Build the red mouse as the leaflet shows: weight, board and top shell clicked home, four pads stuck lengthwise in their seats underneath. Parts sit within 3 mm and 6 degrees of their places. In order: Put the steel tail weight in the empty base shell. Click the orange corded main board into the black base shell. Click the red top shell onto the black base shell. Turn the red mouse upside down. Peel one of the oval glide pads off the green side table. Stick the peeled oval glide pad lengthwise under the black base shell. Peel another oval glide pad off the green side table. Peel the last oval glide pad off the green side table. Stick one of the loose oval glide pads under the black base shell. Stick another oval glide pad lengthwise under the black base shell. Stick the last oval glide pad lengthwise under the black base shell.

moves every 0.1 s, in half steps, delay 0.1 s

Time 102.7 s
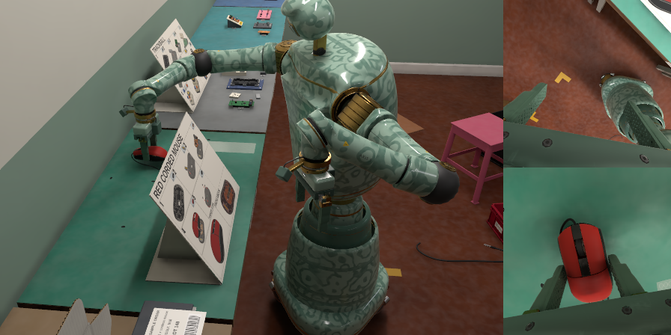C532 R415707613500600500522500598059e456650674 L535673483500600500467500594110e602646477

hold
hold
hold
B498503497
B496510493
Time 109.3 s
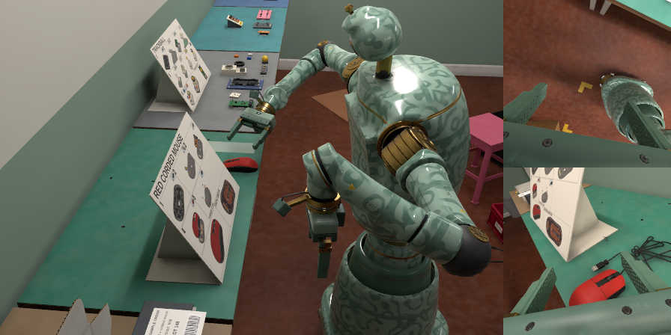C532 R491693606446537424418500558092e570650697 L535673448500600500497500600110e597646422

R501496496489502508500
R502498498488504511500
R502498498486510513500
R500502500485520515500
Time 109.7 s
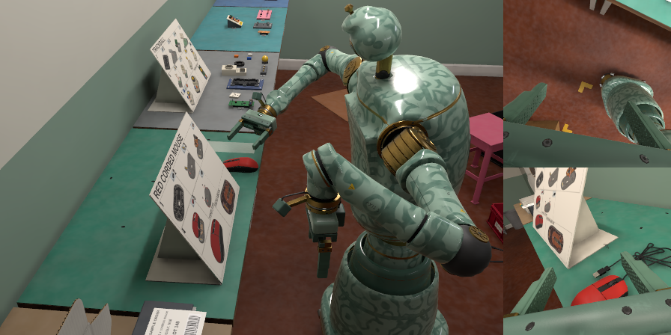C532 R491693606442527423420500560092e573655697 L535673448500600500497500600110e597646422

R500502500485524515500e542574486
R500502500487526515500e546582477
R500502500487528515500
R498508502487546517500
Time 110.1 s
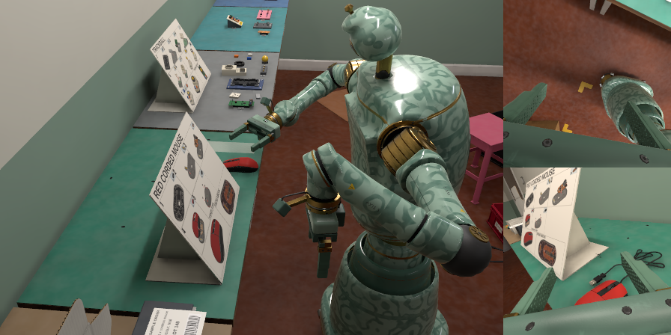C532 R491694606427512433433499574092e581671694 L535673448500600500497500600110e597646422

R499516504489568516500
R501524504492580514500
R503532504498582509500
R502552502498572502500
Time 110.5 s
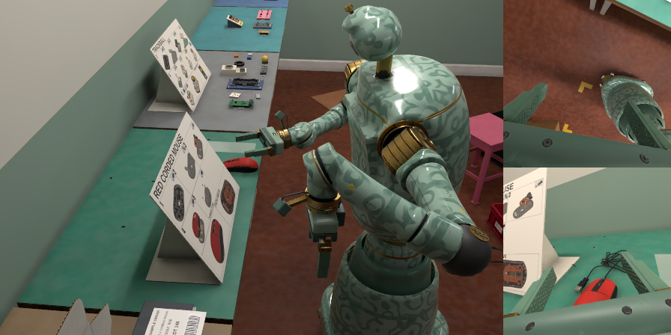C532 R490698607403500476476500597092e593697677 L535672448500600500497500600110e597646422

R502570500500556500500
R504564497500530500500
R504550497
R502528498
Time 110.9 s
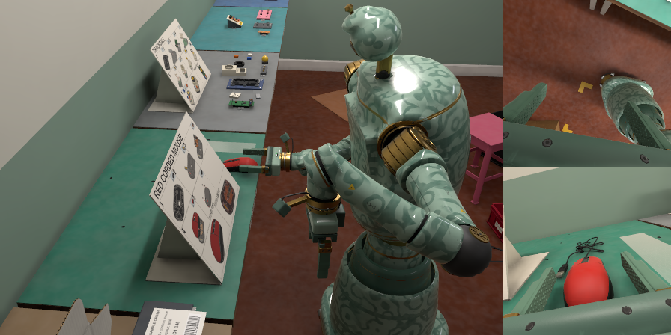C532 R491711607400500510510500600092e602714649 L535673448500600500497500600110e597646422

R500508498500500500460
R500500498500500500460
R500498500500500500476
hold
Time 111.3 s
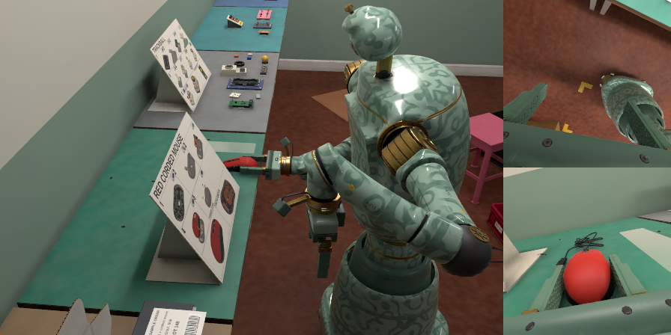C532 R491714607400500510510500600061e602714648 L535673448500600500497500600110e597646422

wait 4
R500488500
R502474500496500501500
R502466500474500503500
R504464499448500506500
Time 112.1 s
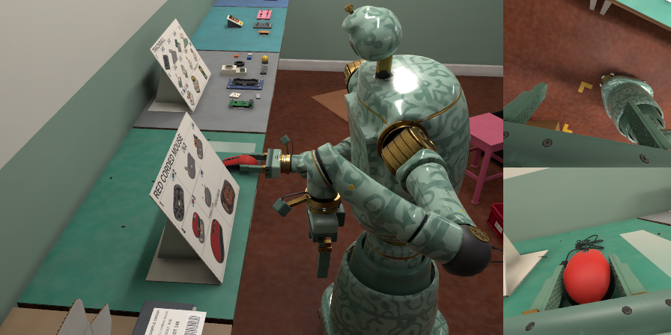C532 R491711607400501510510501600061e602714648 L535673448500600500497500600110e597646422

R506470499424502509500
R508476498406502508500
R508484500400502509500
R506494501400502509500
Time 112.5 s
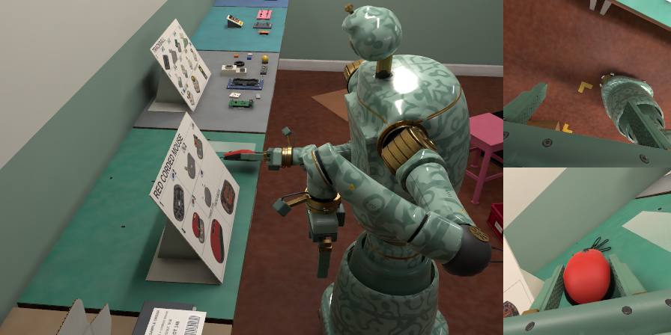C532 R492705606401501510509553584061e607716641 L535673448500600500497500600110e597646422

R504496501400502509500
R504496501400502509500
R504498499400504509500
R502498500400504509500
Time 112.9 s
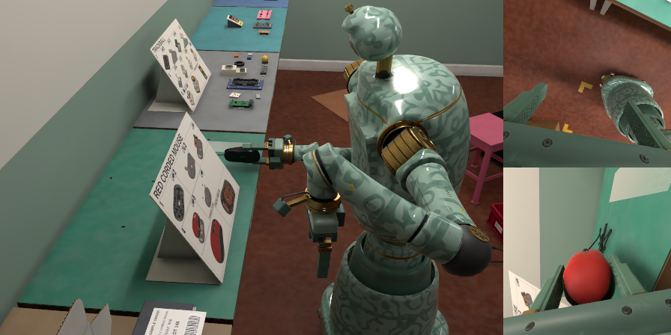C532 R493704606400503509505597524061e615715627 L535673448500600500497500600110e597646422

R500498500400504509500e510496455
R498500502400504509500e502500481
R496500503400506509500e497502494
R496500501398506508500e493502505
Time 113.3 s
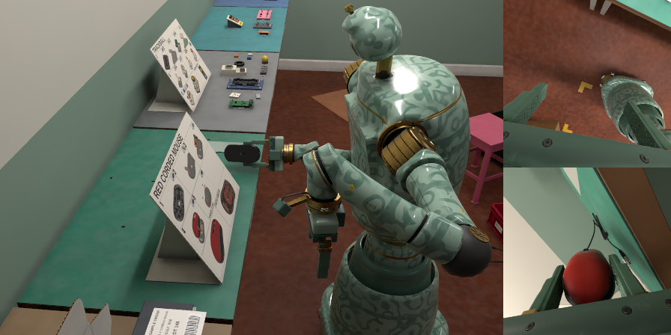C532 R492703606401504510498586450061e618715617 L535673448500600500497500600110e596646422

R496506499400504509500e493502507
R496516501404504509500e497502505
R496526501420504507500e500502500
R498532500442504505500e501500496
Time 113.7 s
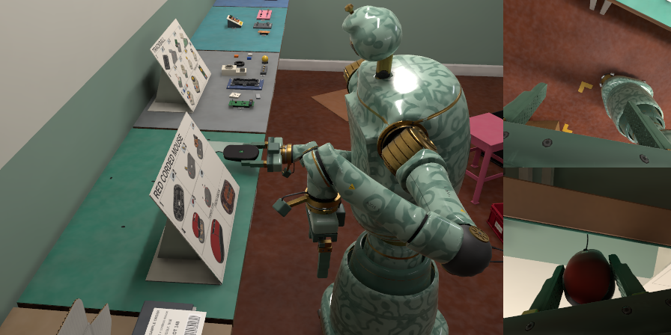C532 R491705606401506510492527404061e617715617 L535673448500600500497500600110e597646422

R500530500468502502500e504498497
R500524500e502498502
Re502498502
R502504500500500500531
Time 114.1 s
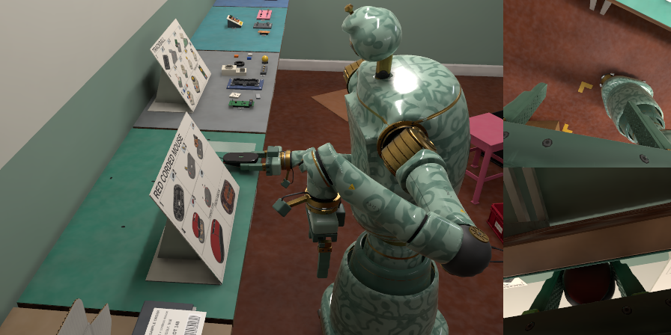C532 R491711606401506510490500400061e617715617 L535673448500600500497500600110e597646422

hold
hold
hold
hold
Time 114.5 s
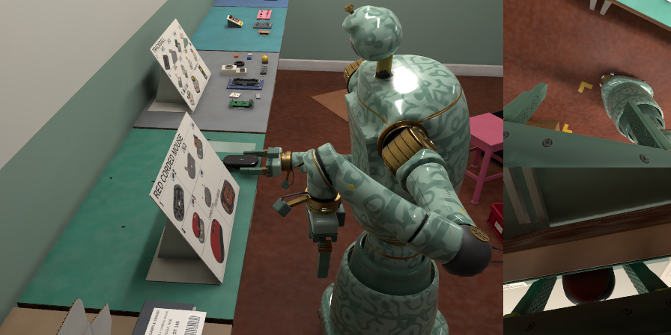C532 R491712606401507510490500400092e618715616 L535673448500600500497500600110e597646422

hold
R500498502e492504524
R498498502e482510563
R498498500e469508590
R500498500498500502500e458504600
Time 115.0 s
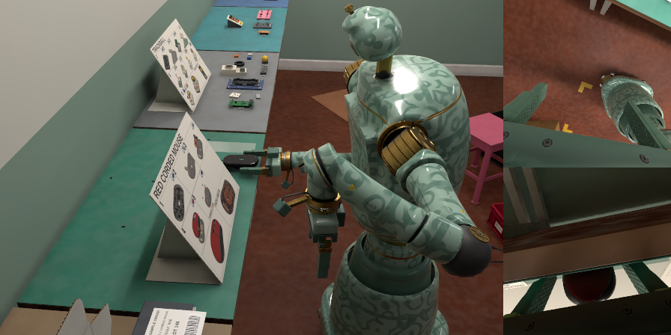C532 R491712607401507510490500400092e616716622 L535673448500600500497500600110e597646422

R500498500e450498601
Re441492597
R498498498e436486590
R500498498e429480583
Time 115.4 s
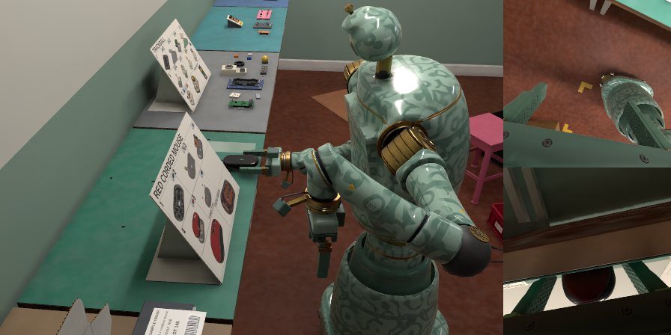C532 R491712607401506510490500400092e606715644 L535673448500600500497500600110e597646422

R500498500e427476575
R500498500498500500500e426472567
Re424468558
Re424466547
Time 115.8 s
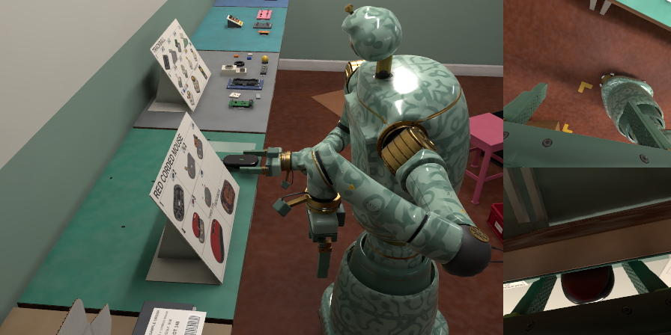C532 R491712606401506510490499400092e590710660 L535673448500600500497500600110e597646422

Re426464539
Re425462533
Re428462526
R498500500e430464518
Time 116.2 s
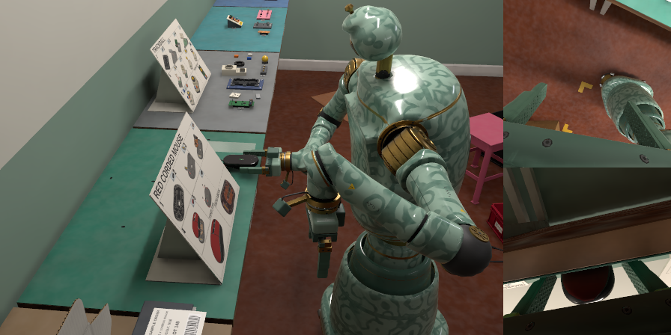C532 R491712607401506510490500400092e573702669 L535673448500600500497500600110e597646422

R498500500498500498500e431462513
R498496500497500494500e438462508
R498486500498500480500e461468510
R498480500497502464500e473474509
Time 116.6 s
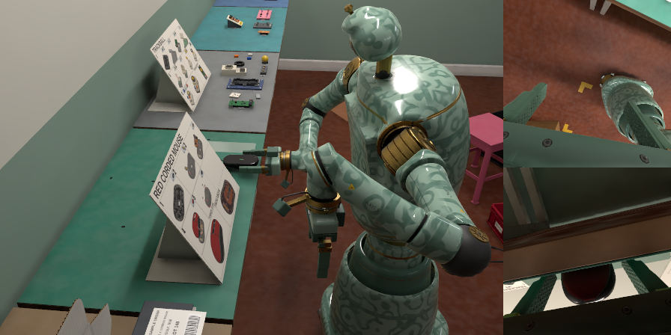C532 R491712607401507510490499400092e559694672 L535673448500600500497500600110e596646422

R498478500494502446500e475478507
R498480500491502434500e473482499
R500484500493500432500e469488490
R502484498493500432500e460490481
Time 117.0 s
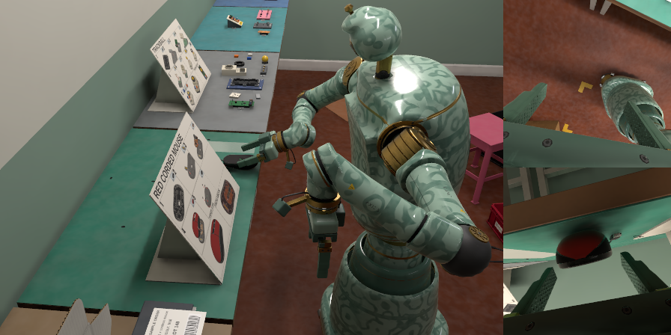C532 R490707607413548509489500401092e553689674 L535673448500600500497500600110e596646422

R500486498491500431500e448482475
R500488498491500431500e434452484
R500488500492500428500e427426494
R500490500491502424500
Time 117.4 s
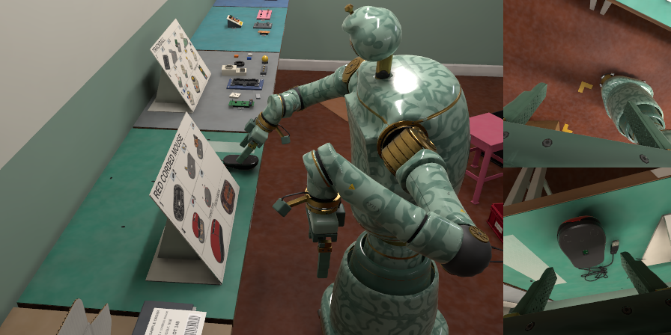C532 R491704607448585505491500400092e543683670 L535673448500600500497500600110e597646422

R500494500491502422500
R502498500492502438500
R502498500494502458500
R502500500496500478500
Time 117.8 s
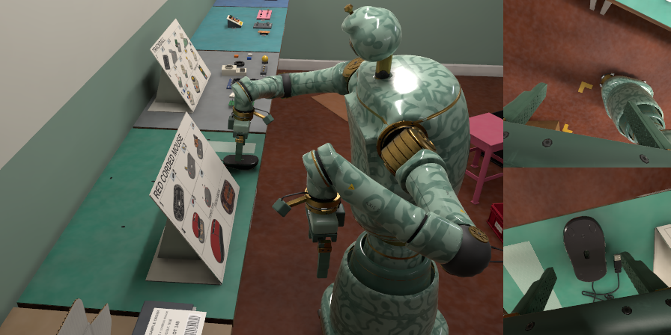C532 R491702607494600501490500400092e531669667 L535673448500600500497500600110e596646422

hold
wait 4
R502500500
hold
hold
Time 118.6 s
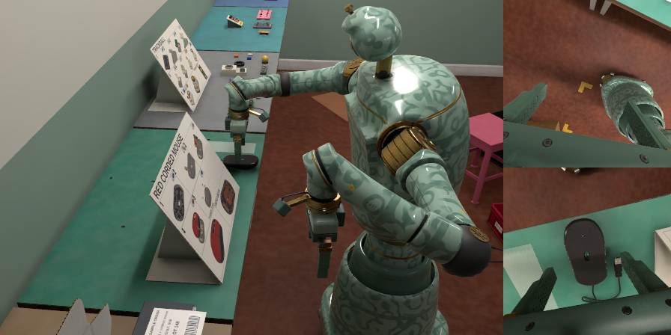C532 R491702607500600500490500400092e529668666 L535673448500600500497500600110e596646422

R498500502
R491498518502500500500
R479498541504498499473
R464496566506494501500e513500514
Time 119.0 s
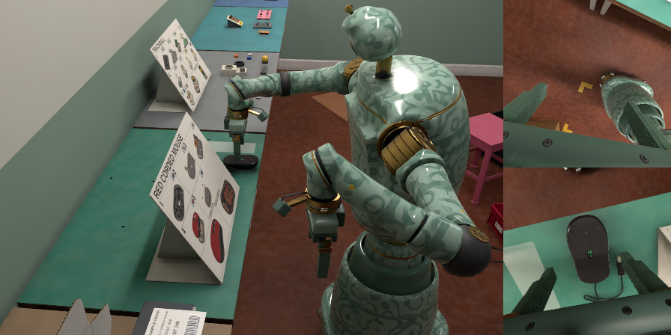C532 R489702609500600501491501400089e529667667 L535673448500600500497500600110e596646422

R453496584508492500461e513502514
R449496593508492498500
R448496598508492500472e507486515
R448496598510492500500
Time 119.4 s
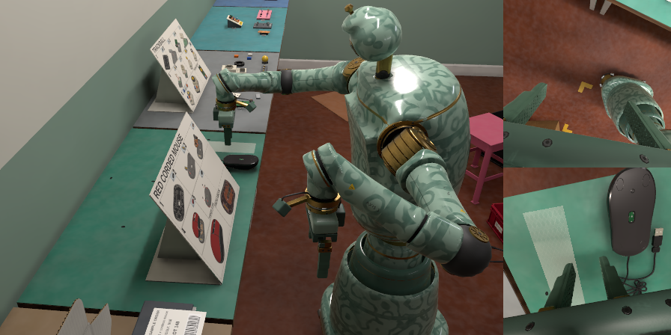C532 R479702627501600505496505400020e532667670 L535673448500600500497500600110e597646422

R446494598511492502494
R445496596509492502500
R447504596511492502500
R450522589511492502500
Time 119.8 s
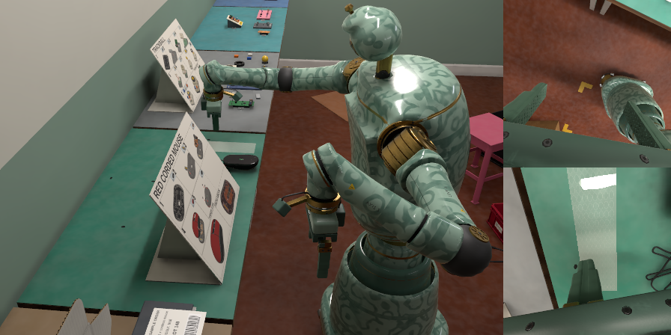C532 R466701648500599511502511401000e532665671 L535673448500600500497500600110e597646422

R460542575508492500500
R476550545508494500500e496532478
R491546518
R498526502
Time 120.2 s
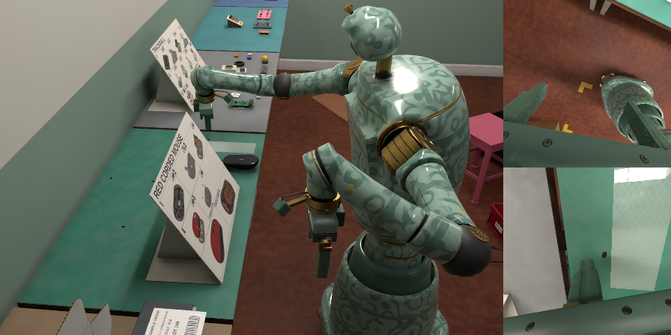C532 R459710661500599516507516402000e530669666 L535673448500600500497500600110e597646422

R500508500
hold
hold
R500510498500498502500
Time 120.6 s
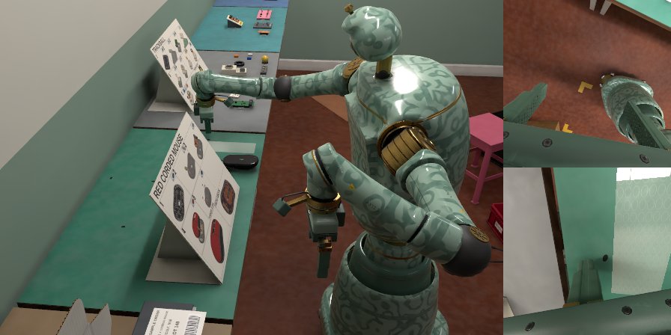C532 R459713661499599517507517402000e530672666 L535673448500600500497500600110e596646422

R499522496
R502522498
R502516500
hold
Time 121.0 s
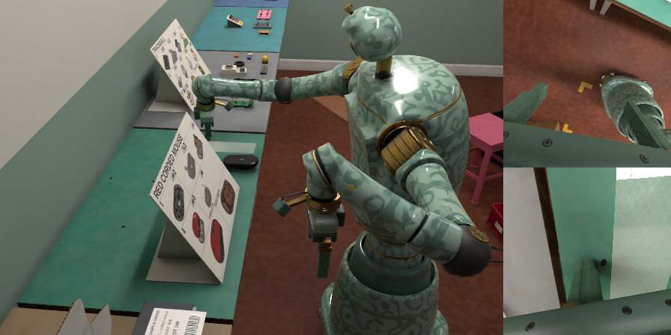C532 R459717661498598517508517402000e531673665 L535673448500600500497500600110e596646422

R500504500
hold
hold
R501506496
R501508494
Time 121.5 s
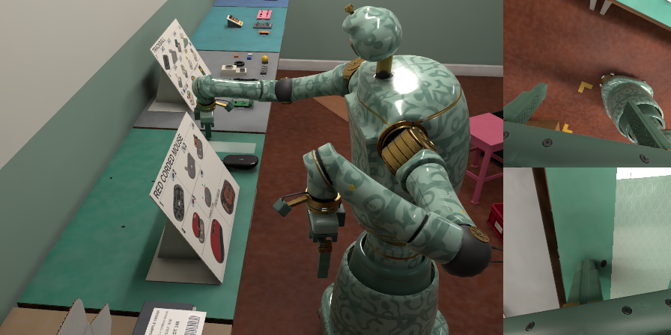C532 R459717661498598517508517402000e531674665 L535673448500600500497500600110e596646422

R502508489
R502508487
R501508485
R503508483
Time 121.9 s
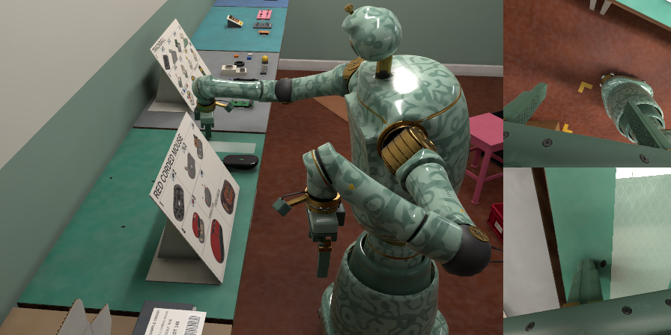C532 R459717661498598518507519402000e531674665 L535672449500600500497500600110e596646422

R502508481
R501508484
R500508482
R502508479
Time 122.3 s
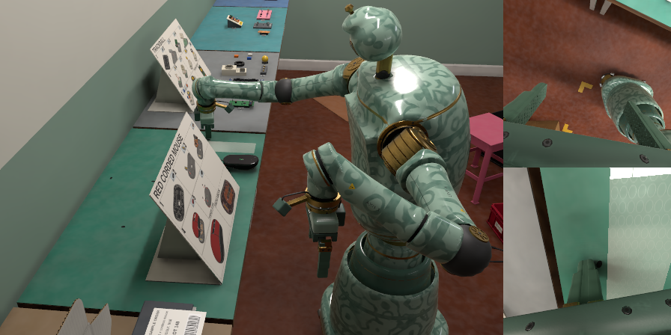C532 R459717659498598519507519402000e531674665 L536672449500600500497500600110e596646422

R502508477
R502508477
R502508471
R502508469
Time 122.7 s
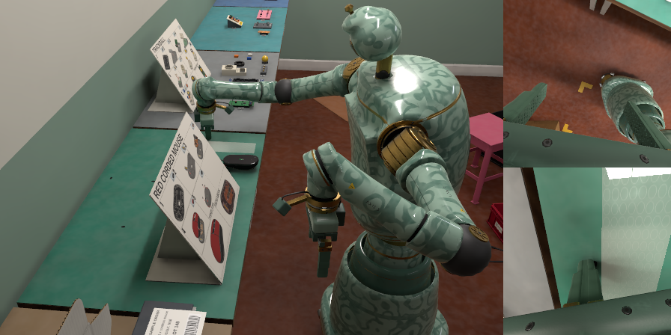C532 R459717657498598519507519402000e531674664 L535672449500600500497500600110e596646422

R501508473
R502508477
hold
hold
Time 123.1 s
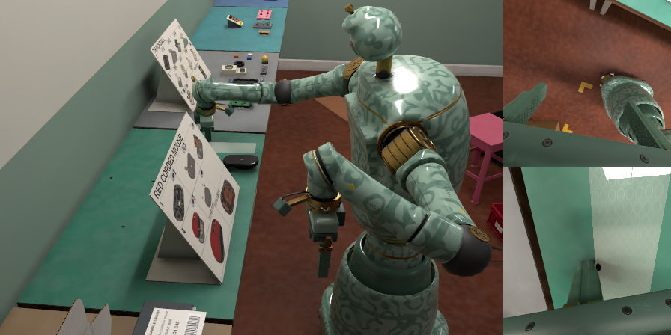C532 R459717653498598519507519402000e530675663 L536672449500600500497500600110e596646422

hold
hold
hold
hold
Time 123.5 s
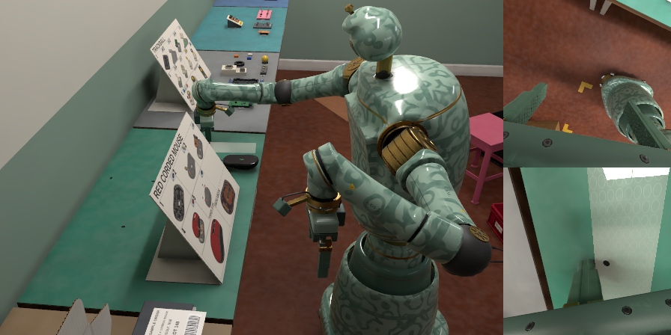C532 R459717653498598519507519402000e530675663 L536672449500600500497500600110e596646422

hold
hold
hold
hold
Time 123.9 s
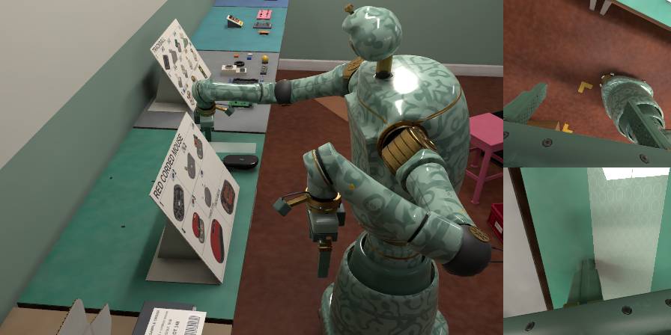C532 R459717653498598519507519402000e530675663 L536672449500600500497500600110e596646422

R501490494
R502476500
R501486516
R502510520
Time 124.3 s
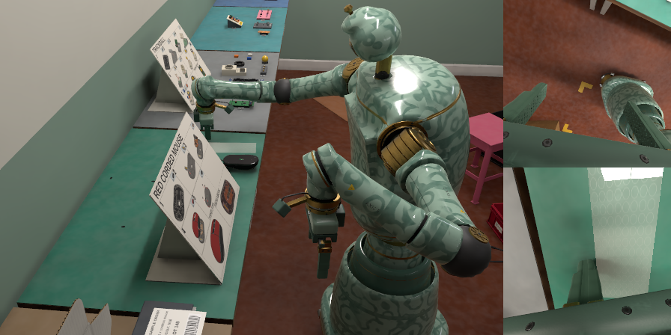C532 R459715653498598518508518402000e530674664 L535673448500600500497500600110e597646422

R501520514
R501518506
R502516500
R502520500
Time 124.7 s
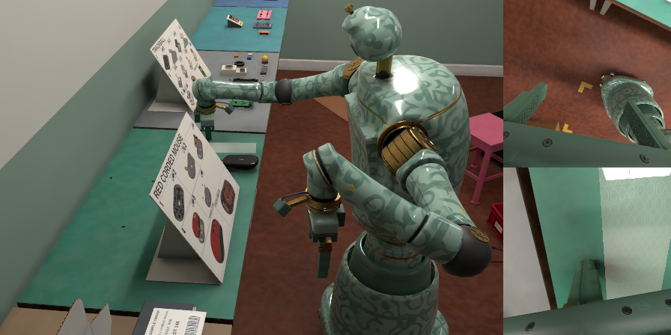C532 R459717656498598517508517402000e531674664 L536672448500600500497500600110e596646422

R503522495
R502522491
R504522487
R503522483
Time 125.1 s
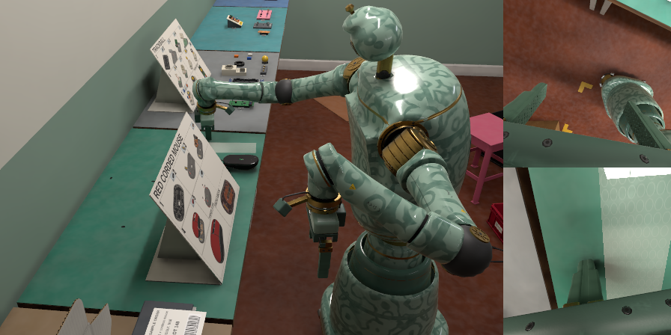C532 R459717656497598518508518402000e531675664 L536673448500600500497500600110e596646422

R505522483
R504522481
hold
R504522479
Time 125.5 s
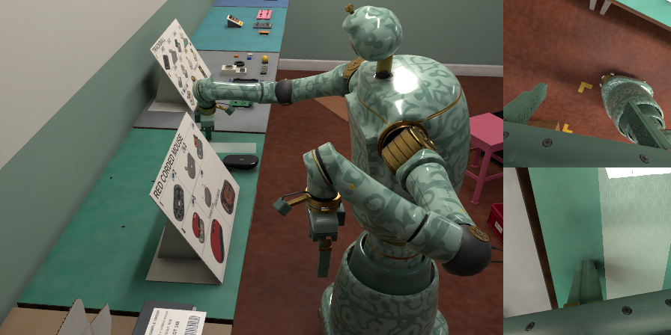C532 R459717656497598520507520402000e531675664 L536672449500600500497500600110e596646422

R504522477
R505522475
R505522473
R505522473
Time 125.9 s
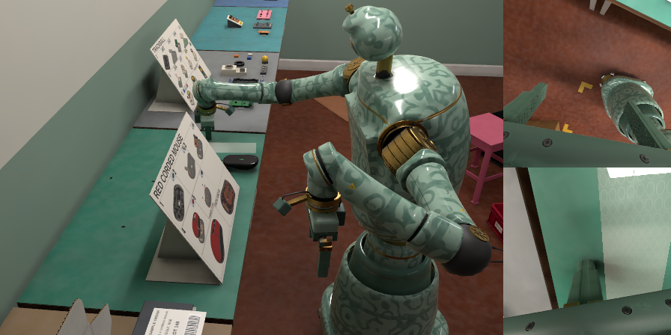C532 R460717656497598521507521402000e531675664 L536672449500600500497500600110e596646422

R505522473
hold
R503522483
R502520491
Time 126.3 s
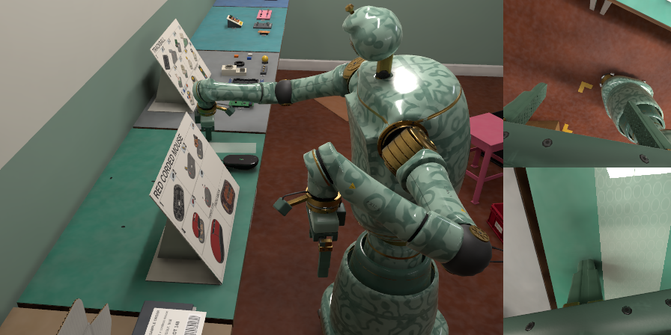C532 R460717655497598521507521402000e531675664 L536672449500600500497500600110e596646422

R501510494
R501496496
R501482496
R500472500
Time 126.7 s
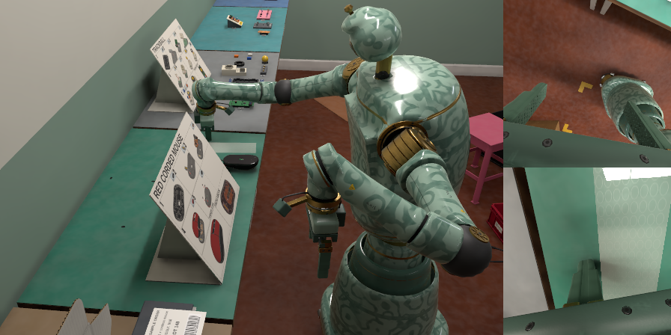C532 R459716654498598518508518402000e531674664 L535673448500600500497500600110e597646422

R500480502
hold
hold
hold
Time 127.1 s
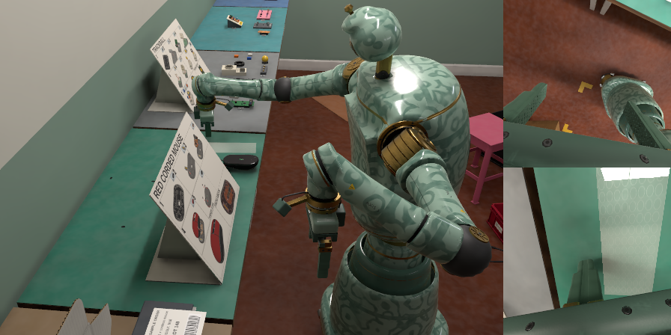C532 R459713655498598517508517402000e530673665 L535672448500600500497500600110e597646422

R501490496500486500500
R502484489500470500500
R505484475500452500500
R506486458500438498500
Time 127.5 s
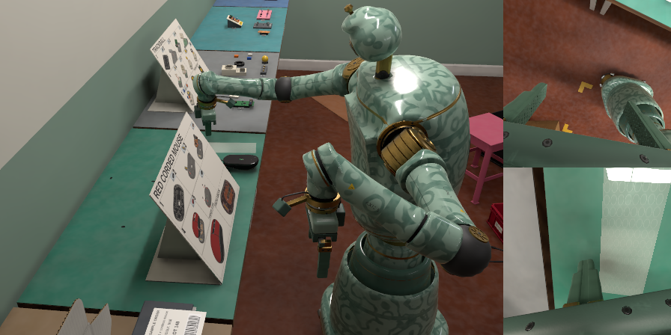C532 R460711653495598517523517404000e531672665 L535672448500600500497500600110e596646422

R507490450500430498500e505518495
R508496447500428498500e507522493
R510498447500428500500e507520493
R510498445500428500500e506518491
